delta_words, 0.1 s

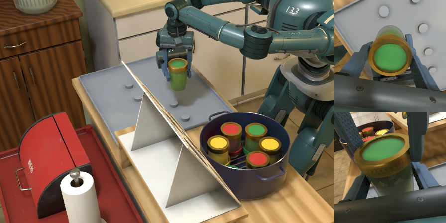R -7 977 1515, 24 20 -95, -97 -2 -24, 66. L -8 933 1521, -1 100 -1, -98 -1 19, 71. Base. Camera 1141, -3 60 80, 100 5 0

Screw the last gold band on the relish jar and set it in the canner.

R left 1 up 4 near 3 ccw 11 tipright 1 close 12 L right 1 down 2 away 1 cw 30 close 13 B500500500
